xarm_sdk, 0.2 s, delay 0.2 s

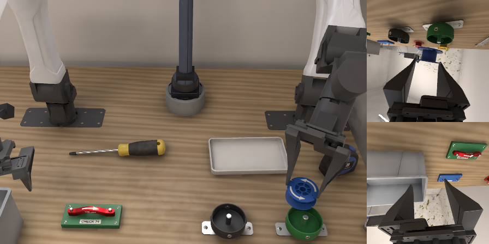R 373 -304 915, 36 14 -92, -28 96 4, 75. L 343 216 901, 72 -41 -56, 50 86 2, 54. Camera 799 7 1472, -73 -1 -68, -2 100 0
right.set_servo_cartesian([373.2, -303.6, 914.9, 177.8, 22.9, -164.4])
right.set_gripper_position(850)
left.set_servo_cartesian([343.5, 215.8, 901.4, 177.6, 56.2, 147.7])
left.set_gripper_position(610)

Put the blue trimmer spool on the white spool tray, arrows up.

left.set_servo_cartesian([277.3, 187.6, 896.5, 176.7, 54.3, 124.3])
left.set_gripper_position(564)
